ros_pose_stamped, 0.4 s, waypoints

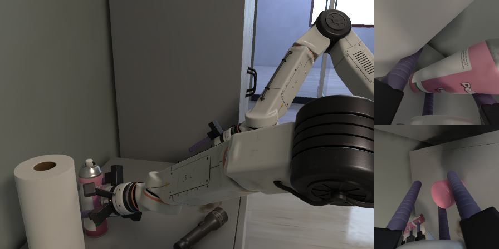R 644 -196 72, 75 -21 -63, -54 -75 -39, 64. L 872 116 74, 91 -19 -38, 21 -56 80, 80. Camera 474 748 533, 20 -92 -34, -98 -22 0
right_pose: {position: {x: 0.6445, y: -0.1961, z: 0.0718}, orientation: {x: -0.832, y: 0.352, z: -0.426, w: 0.053}}
right_gripper: {position: 0.0642}
left_pose: {position: {x: 0.8717, y: 0.1161, z: 0.0737}, orientation: {x: 0.759, y: 0.336, z: 0.451, w: 0.328}}
left_gripper: {position: 0.0803}

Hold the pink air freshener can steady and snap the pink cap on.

right_pose: {position: {x: 0.6903, y: -0.1317, z: 0.1939}, orientation: {x: -0.861, y: 0.269, z: -0.421, w: 0.095}}
right_gripper: {position: 0.0608}
left_pose: {position: {x: 0.8717, y: 0.1166, z: 0.0745}, orientation: {x: 0.758, y: 0.337, z: 0.451, w: 0.329}}
left_gripper: {position: 0.0706}
